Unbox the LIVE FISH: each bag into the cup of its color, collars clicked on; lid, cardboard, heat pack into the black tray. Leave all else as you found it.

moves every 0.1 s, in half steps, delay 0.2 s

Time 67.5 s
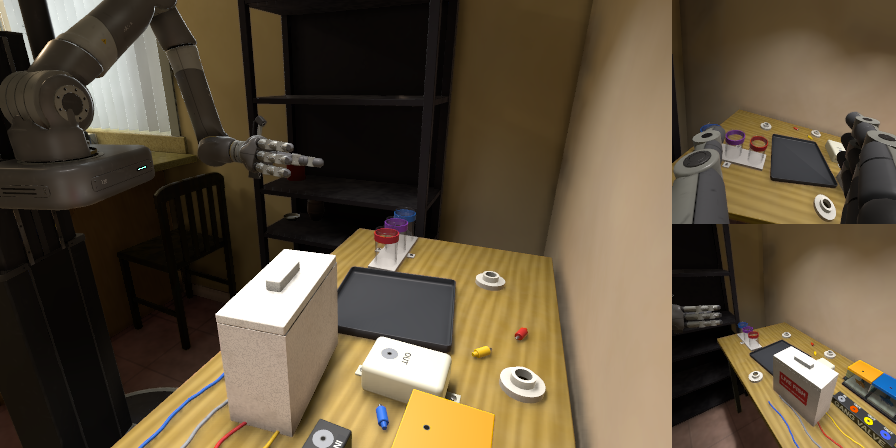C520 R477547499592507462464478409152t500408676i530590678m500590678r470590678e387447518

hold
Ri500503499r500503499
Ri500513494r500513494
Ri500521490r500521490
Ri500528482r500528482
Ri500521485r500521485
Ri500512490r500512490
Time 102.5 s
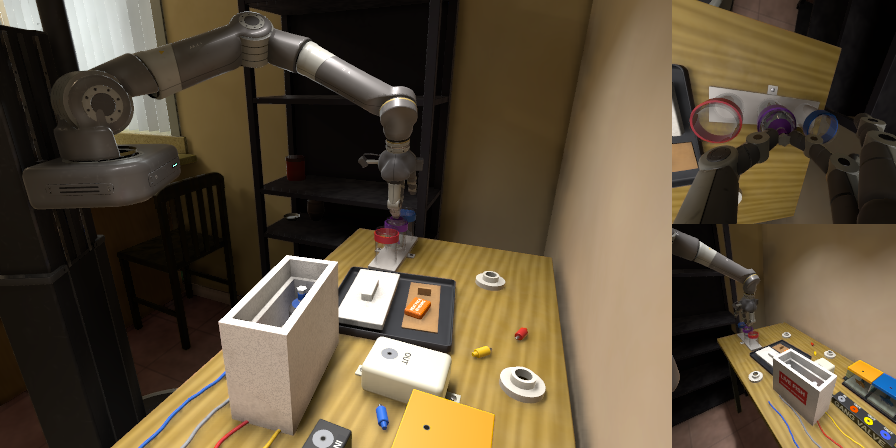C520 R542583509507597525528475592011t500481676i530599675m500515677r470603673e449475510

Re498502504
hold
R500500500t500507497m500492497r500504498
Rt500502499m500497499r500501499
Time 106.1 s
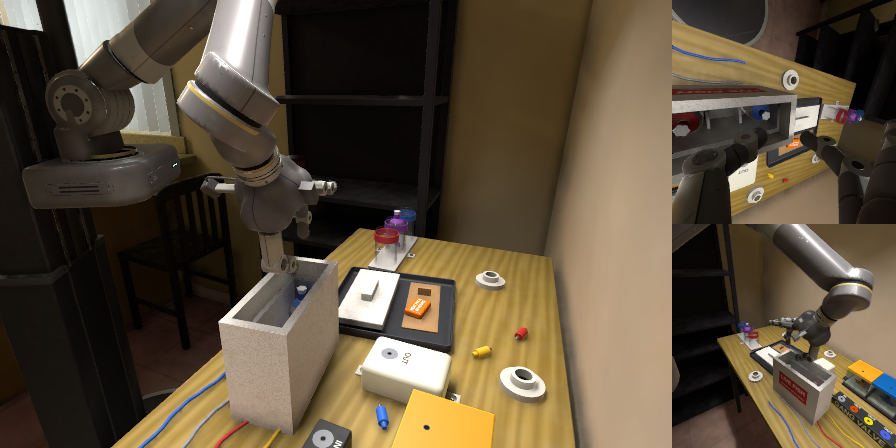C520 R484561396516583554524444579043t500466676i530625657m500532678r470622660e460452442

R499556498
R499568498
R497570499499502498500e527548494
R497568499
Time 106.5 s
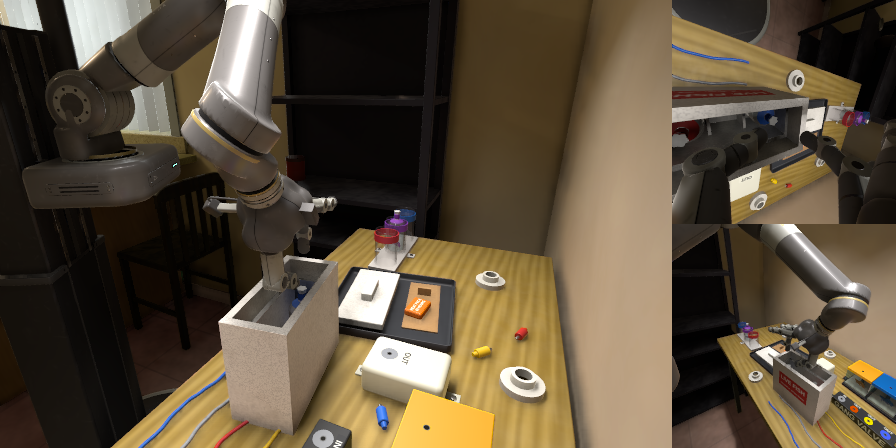C520 R484570396515583554524444579043t500466676i530625657m500532678r470622660e463457440

R500558500
R499544498
R498526501
R500512500
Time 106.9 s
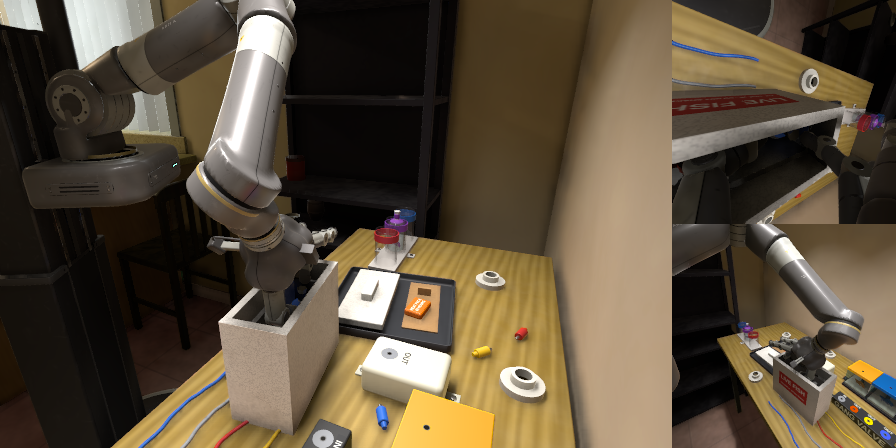C520 R484584396516583554524444579043t500466676i530625657m500532678r470622660e468467437

R501508502
Rm500495501
Rm500494501
Rm500493501
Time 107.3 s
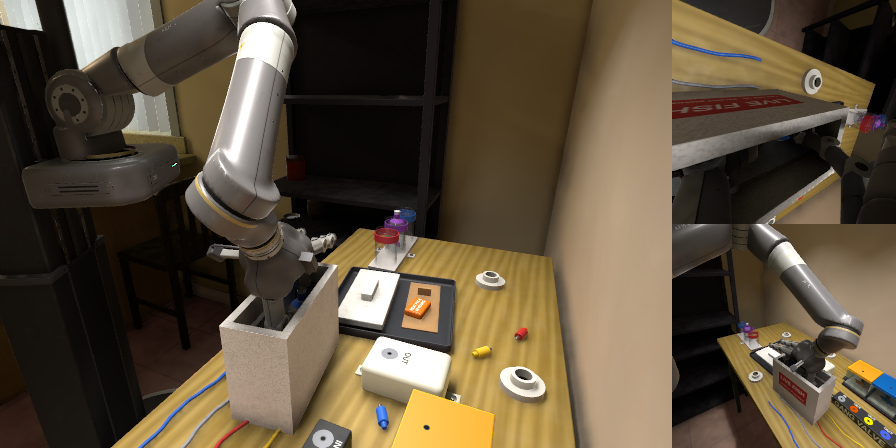C520 R484586395517582554524443579048t500466676i530625657m500537677r470622660e469469436

R502506506
Rm500492501
R502506506m500492501
R503506505m500492501
hold
Rm500492500
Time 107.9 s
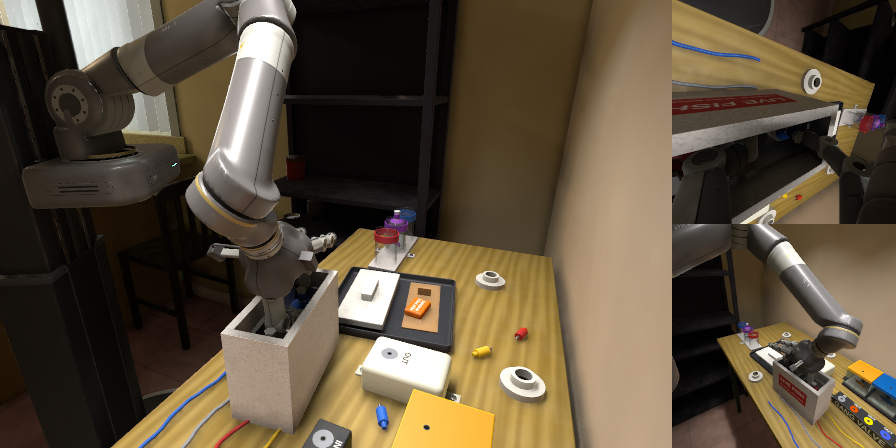C520 R484586396517582554524443579046t500466676i530625657m500535678r470622660e469468436

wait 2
R501500502497500502500t500505500m500497500r500503497
R500494500495500503500m500498500
R498492497488500503500t500505500
R498492494482500505500t500505500m500499499
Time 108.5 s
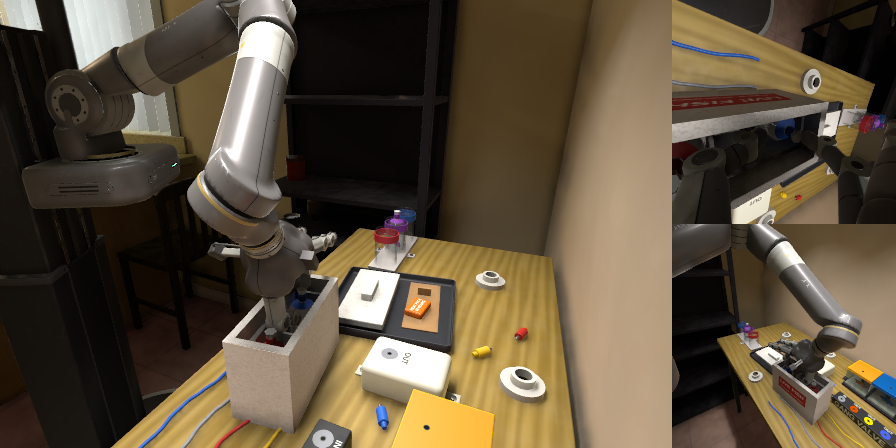C520 R484585396517583554524444579044t500466676i530625657m500533679r470622660e469468437

R498492497480500506500t500505500
R499494496483500506500t500505500
R499494496484500505500t500505500
R498496497486500504500t500505500e502506544
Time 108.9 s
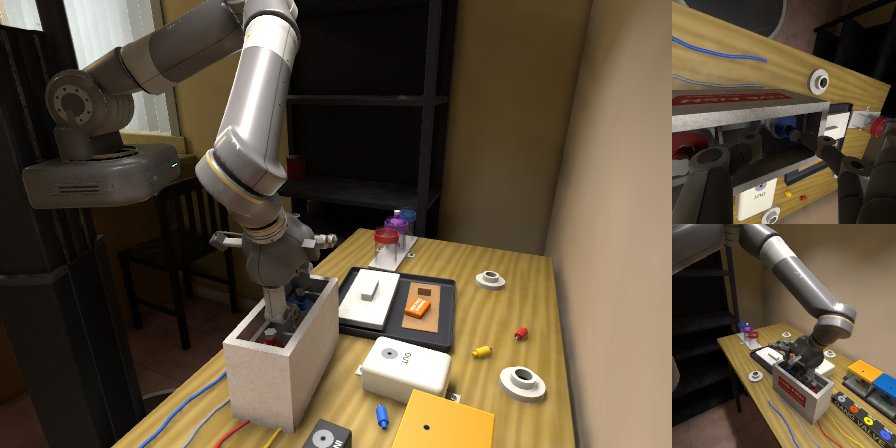C520 R484584395514589544525454585037t500472676i530625657m500532678r470621660e469467445

R500498500492500503500t500505500
Rt500505500
Rt500505500
Rt500505500
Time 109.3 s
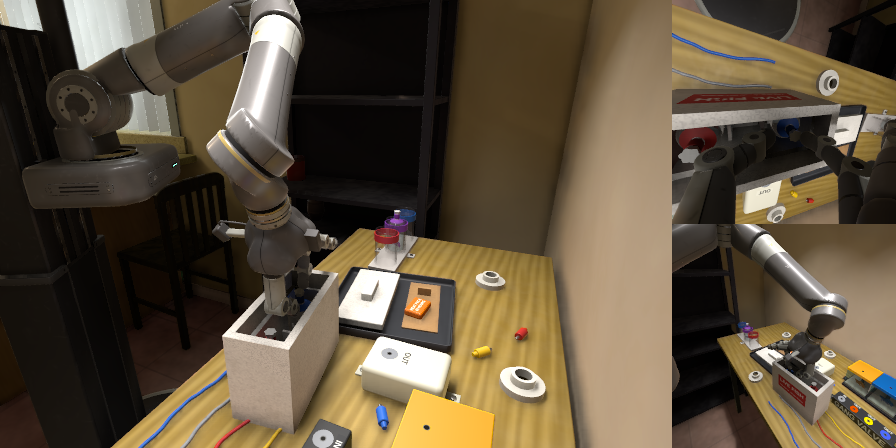C520 R484583394511593536527462589031t500477676i530625657m500532678r470621660e469467453

Rt500505500m500501500
Rt500505500
Rt500505500
Rt500505500
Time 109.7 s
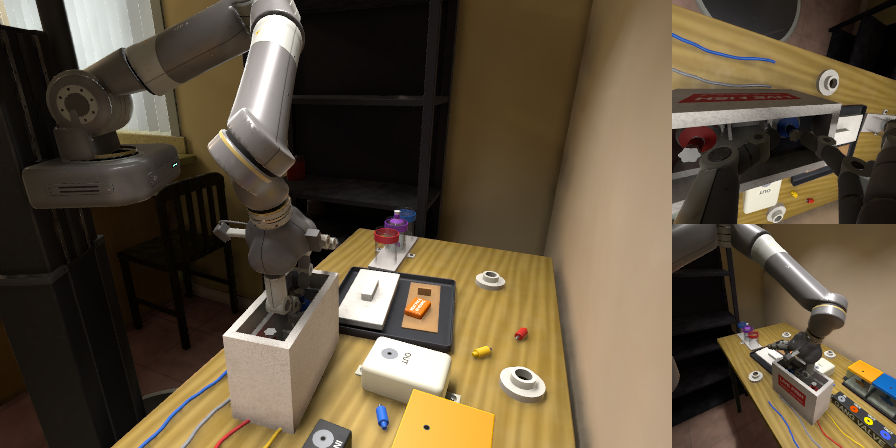C520 R484583394511593536527462589026t500483676i530625657m500532678r470621660e469467453

Rt500505500
Rt500502500
Rt500501499i500499501m500495499r500503497
Rt500503498i500494505m500491498r500499500
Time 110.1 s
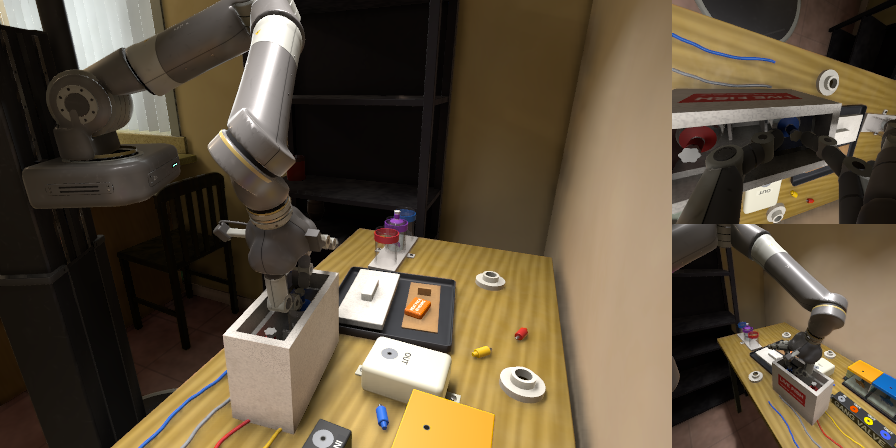C520 R484583394511593536527462589022t500488676i530625657m500533678r470621660e469467453

Rt500506497i500493506m500487497r500495504
Ri500493506r500493505
Rt500506498i500492506m500491498r500494504
R500498500t500506498i500492506r500496503
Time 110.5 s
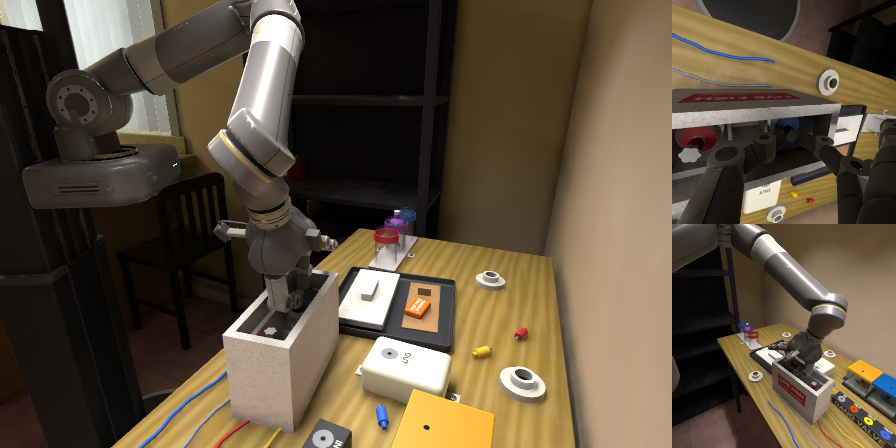C520 R484583394511593536527462589013t500491674i530620661m500527676r470616664e469467453

Ri500492506
Rt500506498i500492505m500491498r500502499
Ri500492505
R498490501496500501500
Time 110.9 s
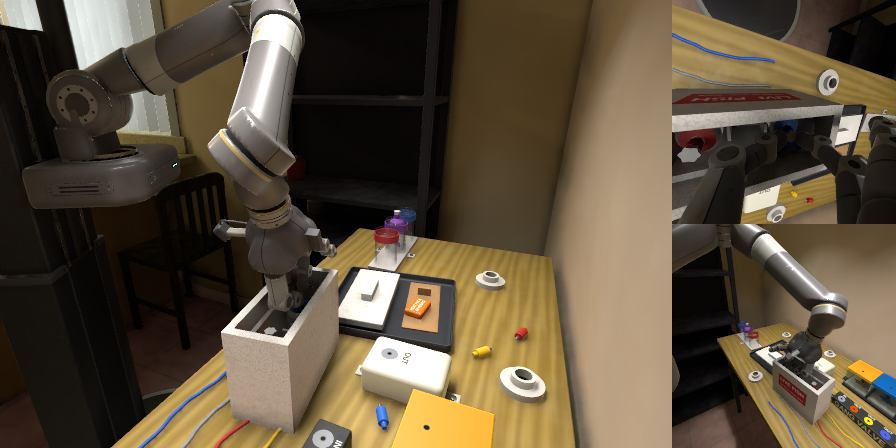C520 R484583394511593536527462589010t500492674i530612667m500526676r470607671e469467453

R499474503492500503500t500506498i500494503m500490498
R501462504491500504500
R501460502491500504500t500507497i500495502
R500470500494500502500t500508497i500495502m500490497r500499500
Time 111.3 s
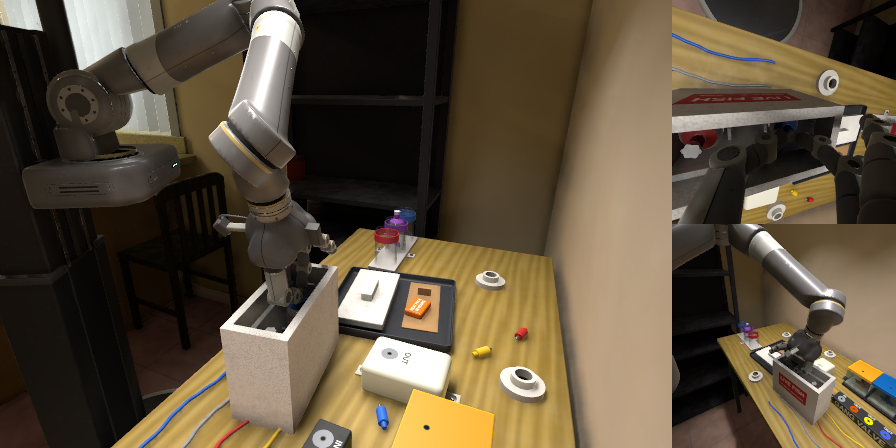C520 R484580394510594533527465590010t500492675i530604672m500525677r470608670e468466456

R500486500i500495502
hold
Ri500497501m500489497r500495503
Rr500493504
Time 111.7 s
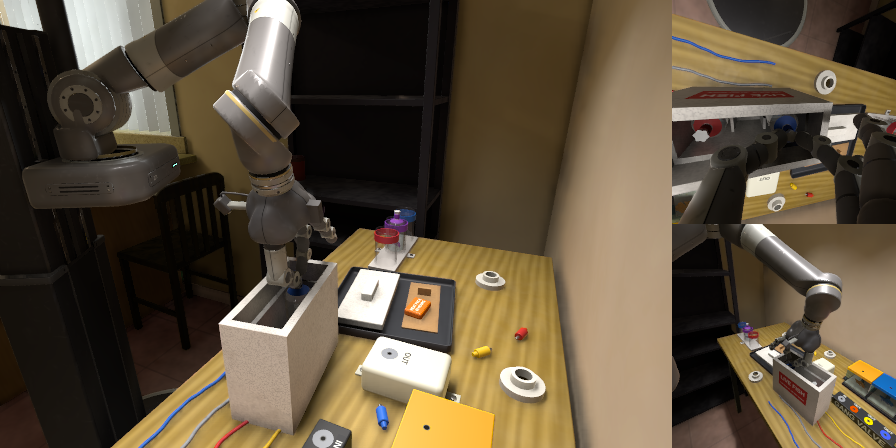C520 R484574395509595529528470591009t500493675i530597675m500525677r470607671e466462461

R500486500498500501500
R500466500
R498440501496500501500e480472520
R497420499r500498501e473462525
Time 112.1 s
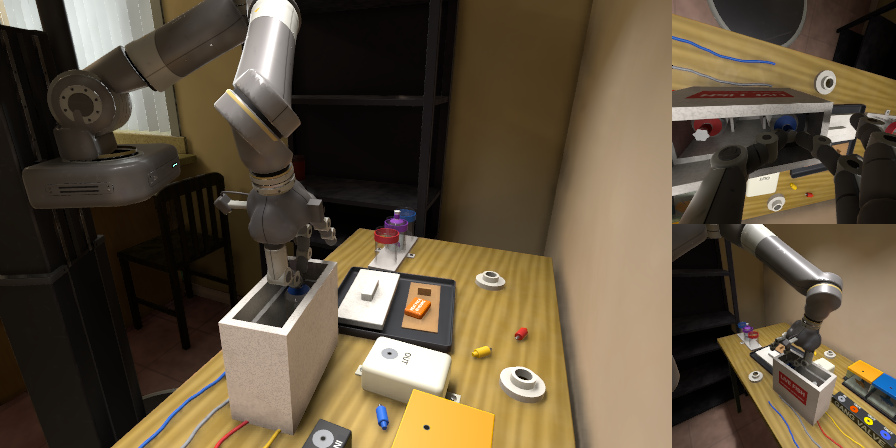C520 R484573394509595529528470591009t500493675i530594676m500526677r470601674e465461461

R501404502498500501500
R501394502
R503392508
R510394522500496500500e452452522
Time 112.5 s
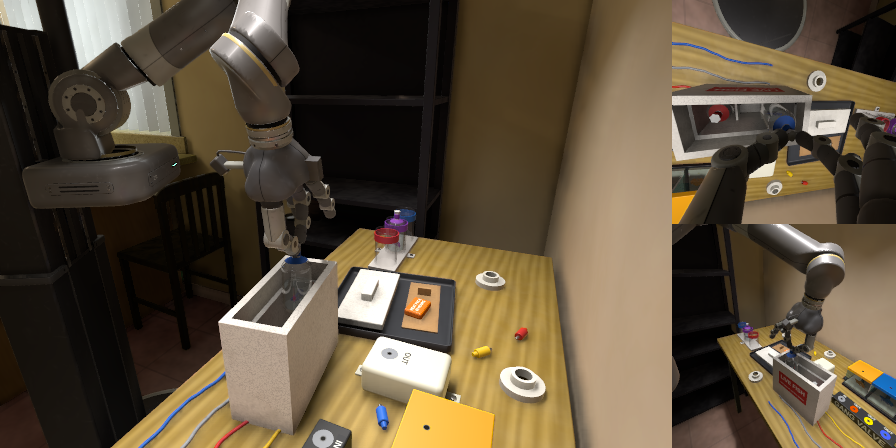C520 R484556395508596526528472592009t500493675i530594676m500526677r470599675e459453466

R526416547500492500500
R542450575501488502500
R550480591501486502500
R552502598501484502500
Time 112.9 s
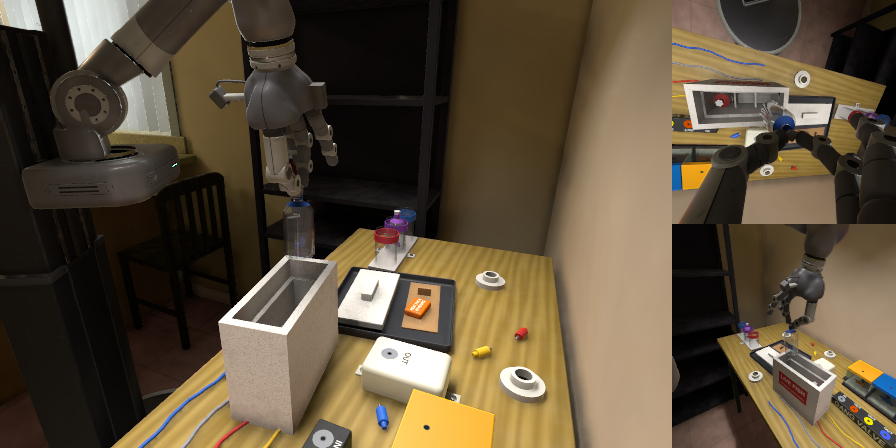C520 R486534400508596526525473593009t500493675i530594676m500526677r470599675e448442471

R553512599500484500500
R554516598502484499500e490512547
R552516598502486499500e492516543
R552516598502486499500
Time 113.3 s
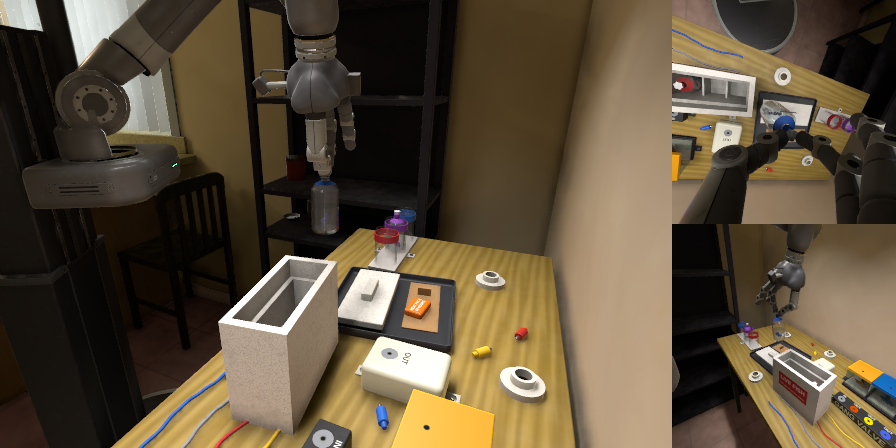C520 R498533421504596526515474595009t500493675i530594676m500526677r470599675e443441483

R552514598502484499500
R552514598500484500500m500487496r500499500
R552516598500486500500
R552516598502486499500e503522527
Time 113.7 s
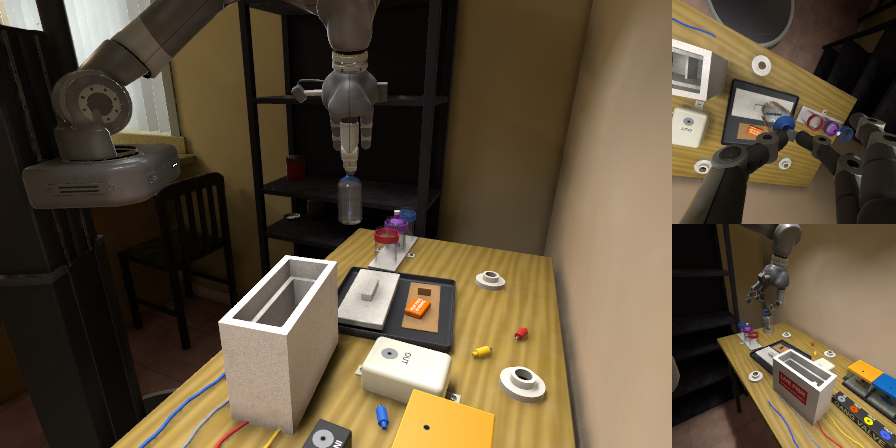C520 R509536443501596527504473596009t500493675i530594676m500526677r470599675e441444491

R553514597502484499500r500497501e508526523
R553514597502484499500e510526520
R552514598502486499500e511526517
R552516598502486499500e514530515
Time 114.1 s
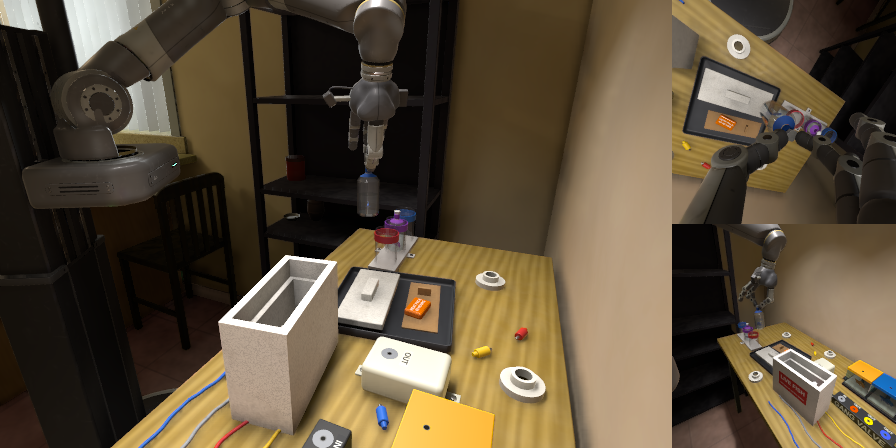C520 R521540465497596527492473596009t500493675i530594676m500526677r470597675e442449497

R552514598502486499500e519534511
R552514595502486499500
R552516595502484499500
R552514598502484499500
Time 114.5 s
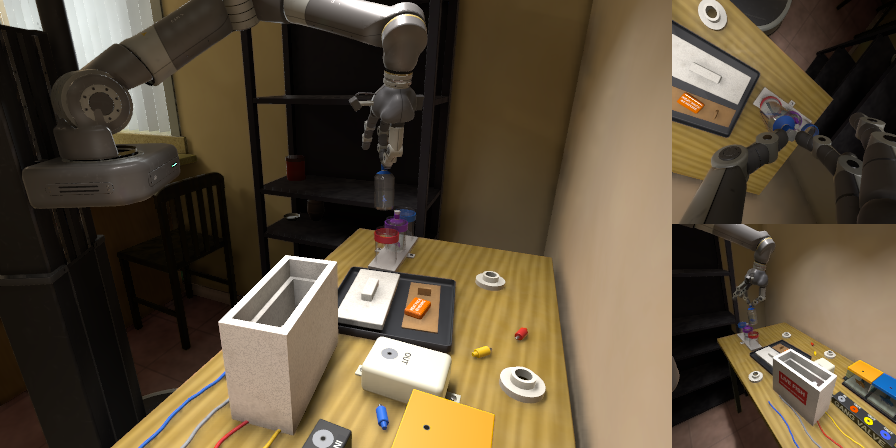C520 R532543487494596526482473595009t500493675i530594676m500526677r470595676e445456500

R552514595501486497500
R551516593501486497500
R546520585502488499500
R541522571502490499500
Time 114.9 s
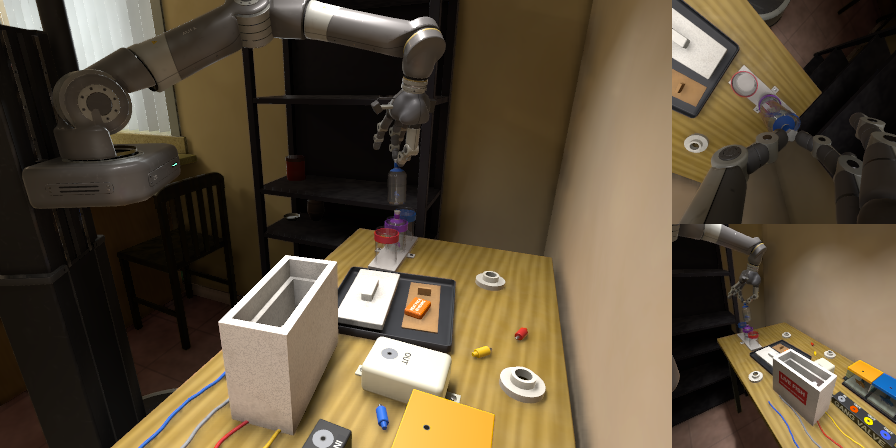C520 R544547508491596525471473592009t500493675i530594676m500526677r470595676e453466500

R530526550502492499500
R518530531
R509524513503498498500
hold
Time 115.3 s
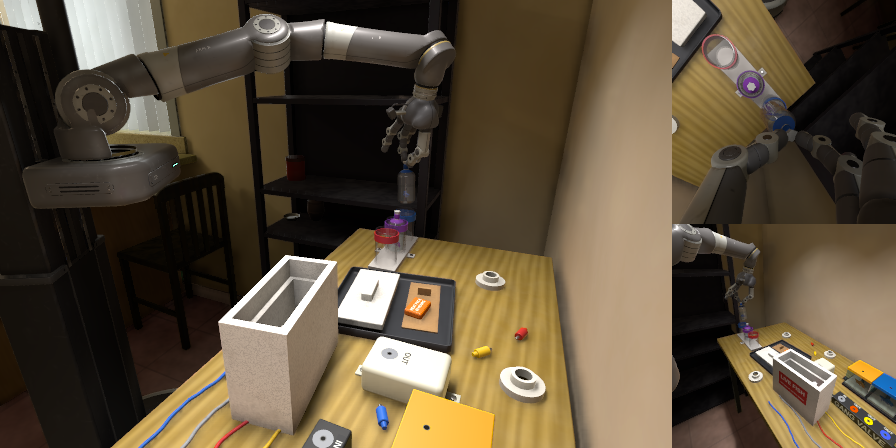C520 R552552524488596524463473589009t500493675i530594676m500526677r470595676e462480494

hold
hold
hold
hold
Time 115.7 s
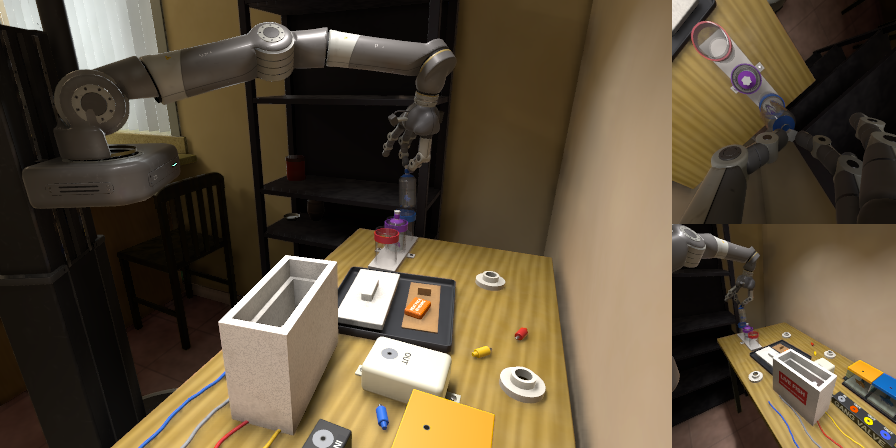C520 R553555526489596525462472588009t500493675i530594676m500526677r470595676e463483494

R500506500503500501500
R503512501507500503500
R503516501508500505500
R502516499508500505500
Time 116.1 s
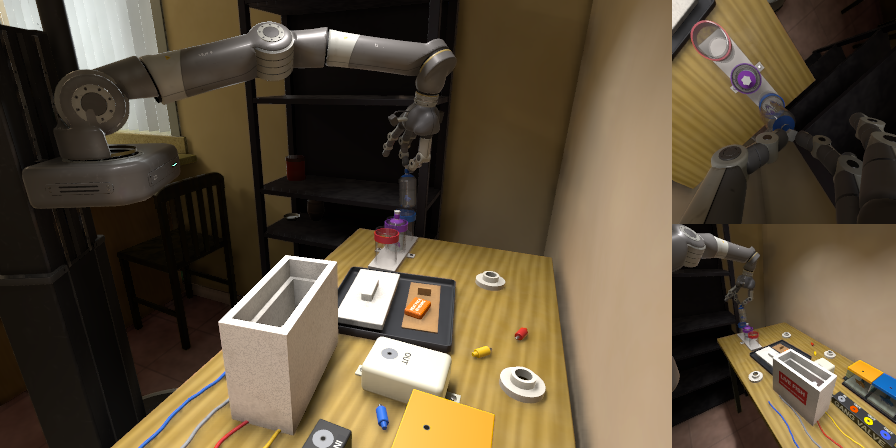C520 R553555526489596526462472588009t500493675i530594676m500526677r470595676e463483494

R500528500
R499546498
R500562500
R502568499
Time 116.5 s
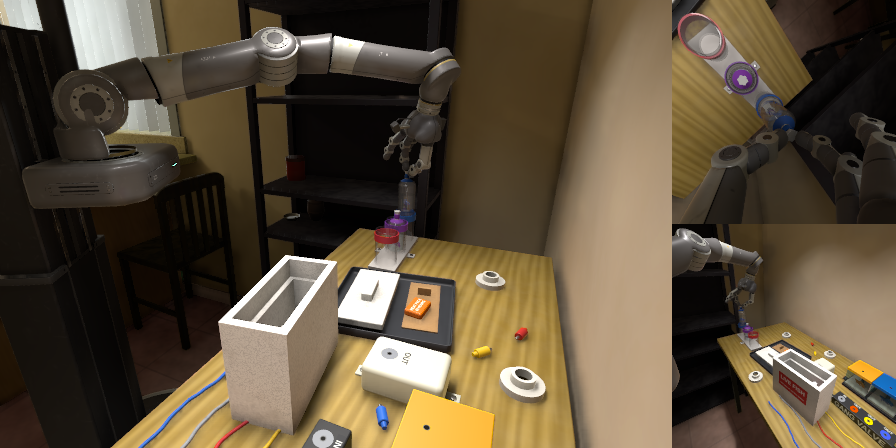C520 R553560526486594530463467587009t500493675i530594676m500526677r470595676e466486491

R502570499
R502566499
R500554500
R499538498
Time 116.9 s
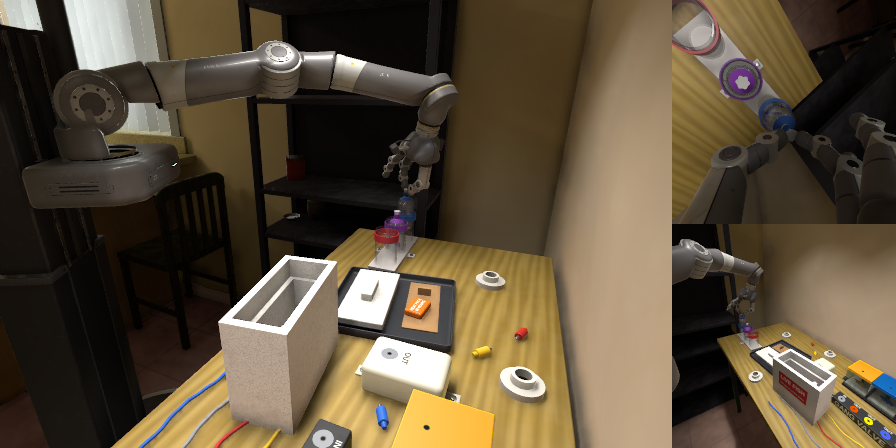C520 R554575526486594530463466587009t500493675i530594676m500526677r470595676e467494492

R499518498
R500506500
hold
hold
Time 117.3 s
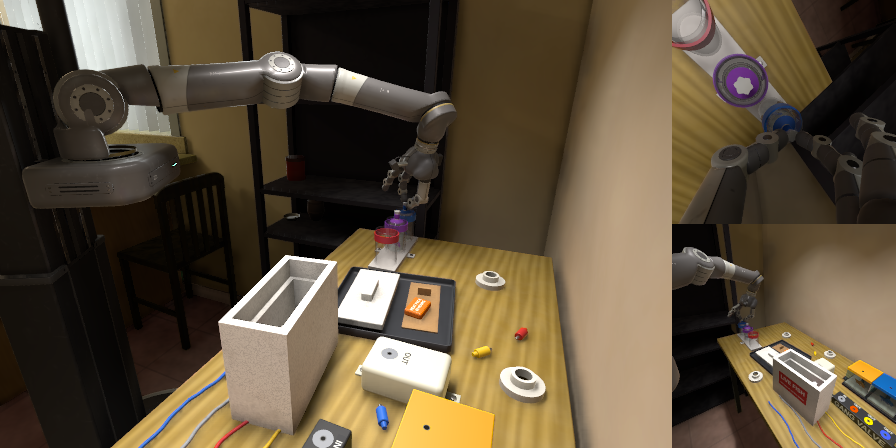C520 R553583526486594531463466586009t500494675i530594676m500526677r470595676e467498492

R500500500
hold
hold
hold
R500500500
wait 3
Rt500504498m500491497
R500502500t500501499m500497499
Rt500499500m500501500
Rt500498500m500502500
Rt500496500m500503500
Rt500494500i500502499m500504500r500502499
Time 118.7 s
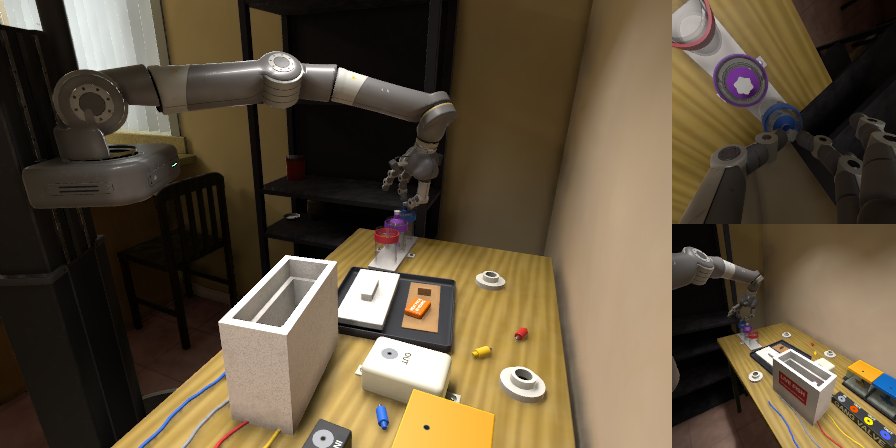C520 R554583526486594531463466586012t500492675i530594676m500527677r470595676e467498492

Rt500475500i500514493m500515500r500515492
Rt500475501i500517491m500513501r500520489
R500500500i500521488m500507501r500520488
Rt500487501i500518488m500499500r500516489
R499496498t500495500i500513490m500495500r500511491
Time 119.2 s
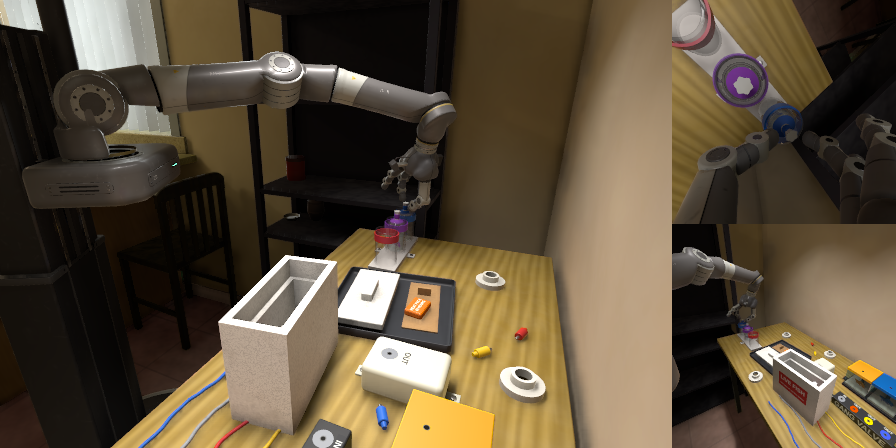C520 R554584526486594531463466586037t500477675i530605671m500538678r470607670e467498493

R496476491500496500500i500507494m500493500
R489460476500490500500i500503497
R476458449503478501500i500505496r500502498
R462466424504464502500
